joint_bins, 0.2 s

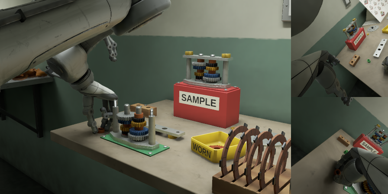R joints 116 4 -87 82 -105 67 -92, 457 293 16, 0 0 -100, 92 39 0, 19, tips 16 33 135, 25 68 135, 7 69 135, -11 43 72. L joints 18 85 20 125 84 -94 37, 500 480 189, 0 0 -100, -100 0 0, 104, tips 9 10 133, 25 -112 135, 6 -113 135, -11 -113 131. Torso joints 507. Camera 236 -559 303, 38 90 -23, 92 -39 -1

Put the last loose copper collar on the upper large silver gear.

128 128 128 128 128 128 128 3 129 137 126 127 123 128 128 123 128 128 128 126 128 128 128 128 128 128 128 255 128 128 128 128 128 128 128 128 128 128 128 128 128
